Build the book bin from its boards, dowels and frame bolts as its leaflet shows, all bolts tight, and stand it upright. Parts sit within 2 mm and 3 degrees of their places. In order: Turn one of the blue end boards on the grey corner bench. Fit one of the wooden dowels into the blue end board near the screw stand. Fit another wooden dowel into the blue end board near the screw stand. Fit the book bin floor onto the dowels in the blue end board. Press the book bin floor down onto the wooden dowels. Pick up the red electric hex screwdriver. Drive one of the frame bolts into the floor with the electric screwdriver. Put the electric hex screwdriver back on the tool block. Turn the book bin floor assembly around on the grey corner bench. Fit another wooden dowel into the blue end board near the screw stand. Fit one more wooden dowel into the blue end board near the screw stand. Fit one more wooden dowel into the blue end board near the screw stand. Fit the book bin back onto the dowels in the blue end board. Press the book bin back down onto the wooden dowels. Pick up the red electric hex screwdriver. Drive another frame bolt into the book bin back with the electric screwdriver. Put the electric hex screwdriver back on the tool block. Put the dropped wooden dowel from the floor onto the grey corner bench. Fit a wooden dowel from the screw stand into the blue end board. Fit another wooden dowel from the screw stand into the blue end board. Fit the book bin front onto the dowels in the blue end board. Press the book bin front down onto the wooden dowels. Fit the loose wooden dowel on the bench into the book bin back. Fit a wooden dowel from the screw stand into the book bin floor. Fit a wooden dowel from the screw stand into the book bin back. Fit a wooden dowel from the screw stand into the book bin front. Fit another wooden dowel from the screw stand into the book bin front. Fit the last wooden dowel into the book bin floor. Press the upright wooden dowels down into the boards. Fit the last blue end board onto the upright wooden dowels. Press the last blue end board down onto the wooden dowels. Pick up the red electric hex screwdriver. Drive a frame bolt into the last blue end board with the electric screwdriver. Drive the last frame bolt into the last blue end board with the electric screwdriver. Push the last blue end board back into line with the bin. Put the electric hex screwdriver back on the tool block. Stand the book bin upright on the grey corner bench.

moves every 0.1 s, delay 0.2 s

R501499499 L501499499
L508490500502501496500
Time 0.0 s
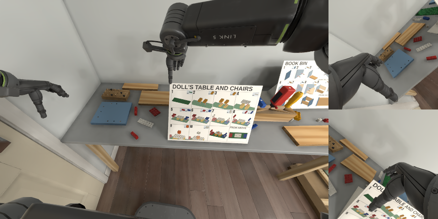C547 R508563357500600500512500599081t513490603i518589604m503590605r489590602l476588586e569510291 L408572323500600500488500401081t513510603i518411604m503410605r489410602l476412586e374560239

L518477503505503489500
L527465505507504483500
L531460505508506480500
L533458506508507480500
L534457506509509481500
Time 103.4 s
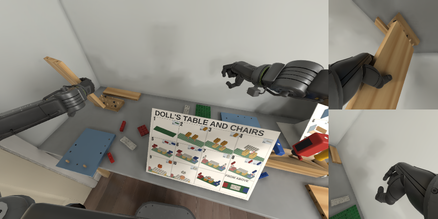C547 R561567352481586547466450579011t515523590i514556592m505537562r492534556l482533550e626538254 L401586368421510561441462429016t521471603i518436606m507451604r489462595l479461591e378561266

B464447550
B465448549
B467451546
B471457541
B475464534
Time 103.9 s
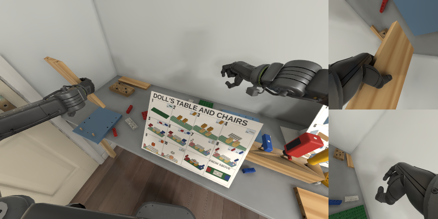C547 R561567353481586547466449579011t515523590i514556592m505537562r492534556l482533550e627538256 L400586368421510561441462429016t521471603i518436606m507451604r489462595l479461591e379561262

B481472527
B487482518
B494492508
hold
hold
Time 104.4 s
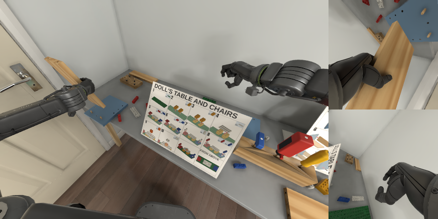C547 R560567353481586547466449579011t515523590i514556592m505537562r492534556l482533550e624538257 L400586369421509561441462429016t521471603i518436606m507451604r489462595l479461591e377561268

hold
hold
hold
hold
hold
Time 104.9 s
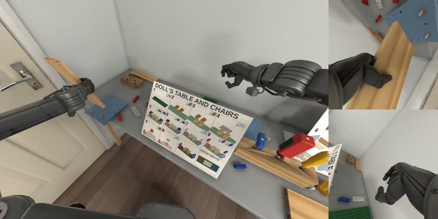C547 R560567352481586547466450579011t515523590i514556592m505537562r492534556l482533550e625538255 L400586368421510561441462429016t521471603i518436606m507451604r489462595l479461591e378561266

hold
hold
hold
R501483498
R501466498 L501501498
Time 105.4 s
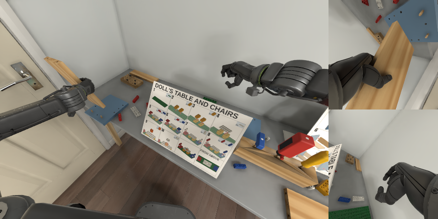C547 R560567353481586547466450579011t515523590i514556592m505537562r492534556l482533550e625538255 L400586368421510561441462429016t521471603i518436606m507451604r489462595l479461591e378561266

R501454497 L500517498
R500451497 L500532497
R500451497 L500535497501500500500
R501453498 L500527498
R501467497e495486500 L501515498
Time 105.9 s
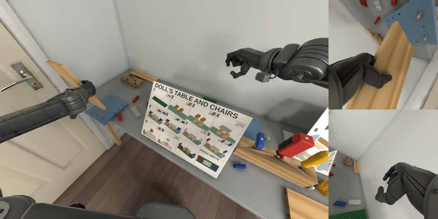C547 R561554352481586547466449579011t515523590i514556592m505537562r492534556l482533550e624533255 L400591368421510561441462429016t521471603i518436606m507451604r489462595l479461591e378562267

hold
R501494498501500500500
hold
hold
hold
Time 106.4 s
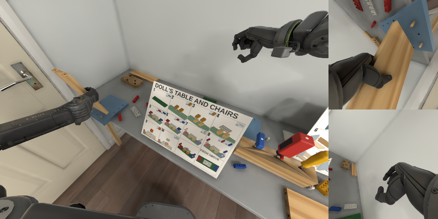C547 R561541352481586547466449579011t515523590i514556592m505537562r492534556l482533550e623528254 L400599368421509561441463429016t521471603i518436606m507451604r489462595l479461591e379565267

hold
R501500498
R502500498
hold
R502500498
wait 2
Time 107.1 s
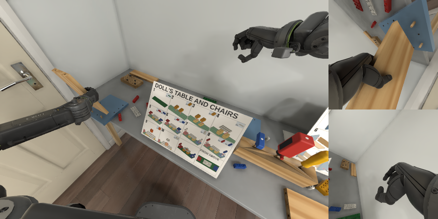C547 R561541352481586547466449579011t515523590i514556592m505537562r492534556l482533550e623528254 L400599368421509561441462429016t521471603i518436606m507451604r489462595l479461591e378565267

hold
L501499499497500506500
L501500500493500511500
L502501500490499515500
L501501500490499515500
L502501499493499511500
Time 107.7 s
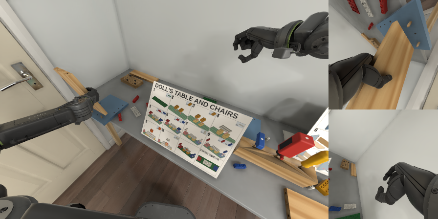C547 R561541352481586547466449579011t515523590i514556592m505537562r492534556l482533550e623528254 L400599368421507561443457430016t521471603i518436606m507451604r489462595l479461591e379565268

L501499499
hold
hold
hold
L501502498
L501504498500499501500
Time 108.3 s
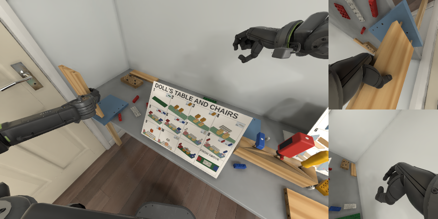C547 R561541352481586547466449579011t515523590i514556592m505537562r492534556l482533550e623528254 L400599368419502559451443434016t521471603i518436606m507451604r489462595l479461591e380567271

L501505498
L501505499
L500504499
L500504499
L500505499i500499500r502503499
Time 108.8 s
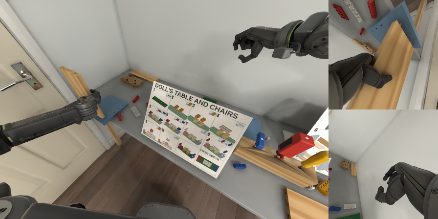C547 R561541352481586547466449579011t515523590i514556592m505537562r492534556l482533550e623528254 L401601368419501558452442434016t521471603i518436606m507451604r489462595l479461591e381568272

L500507499i500497499r502504498
Li500496499r502506497
Li500496499r501507495
Lt493479491r501508494
Lm499510495r500509493
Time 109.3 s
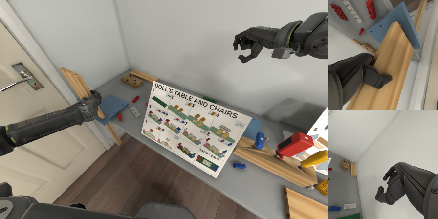C547 R561542352481586547466449579011t515523590i514556592m505537562r492534556l482533550e622528254 L400603368419501558452443434018t520473603i518433605m506452604r491462596l479461591e381569273

hold
L500503499t496484494m499507496r500501499
L500502499t497494498m499502499r499500500
Lt499500500m500499500
L500500499t500501500i500499500m500498500r500499500l500498500
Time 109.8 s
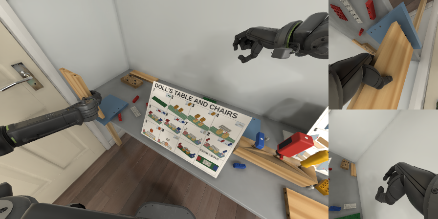C547 R561542352481586547466449579011t515523590i514556592m505537562r492534556l482533550e622528254 L400603368419501558452442434020t521474603i519431605m507453604r492462595l479461591e381569273

L501498498t500501500i500498500m501498500r500498500l500497500
L502497497t500501500i500497500m500497500r500497500l500497500
L504497496t499507500i500494500m501492500r500494501l499493501
L507498493t496515500i499490500m500481500r500477505l499486501
L512498490t494514501m500486501r499478506l498481501
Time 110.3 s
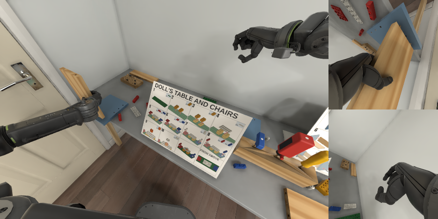C547 R561541352481586547466449579011t515523590i514556592m505537562r492534556l482533550e623528254 L401603368419501558452442434025t520476603i519429605m507449604r491460596l479458591e381569272

L520499485i499497501m498488501l499479500
L527499480t496504501i499502501r499488501l499484500
L531498477500499498500i500504500l500491499
L530497478499498496500i500505500m498498500r500494500l500494499
L524496483498497492500i500505500m498499500
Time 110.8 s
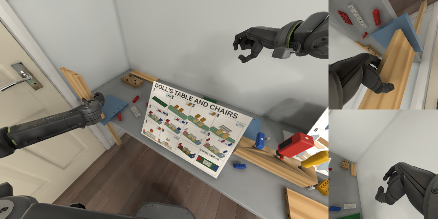C547 R561541352481586547466449579011t515523590i514556592m505537562r492534556l482533550e623528254 L407603363419501559452442434053t514491604i518420605m506432605r490436602l477434592e381570272

L517495489496496488500i500504500l500498500
L510494494495494484500i500504500
L505492498494493481500i500504500
L502492500494493480500
L500492501494493479500i500502500
